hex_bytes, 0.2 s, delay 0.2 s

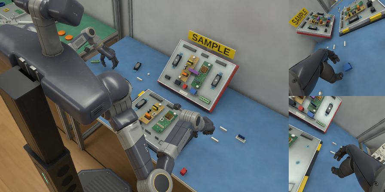R 265 1025 727, 0 100 0, 80 0 60, 28, tips 15 25 124, 24 68 125, 6 69 125, -10 41 66, -21 39 59. L -210 1089 1279, 0 100 0, -97 0 24, 40, tips 15 -19 124, 24 -74 125, 7 -74 125, -10 -40 66, -21 -39 59. Base. Camera 1978, 1 73 68, 100 -1 0

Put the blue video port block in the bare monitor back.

7FF8037FA800800800B3E80080080080080080080080080080080080080080080080D7EF88180080080095D800800800800800800800800800800800800800800800800800800
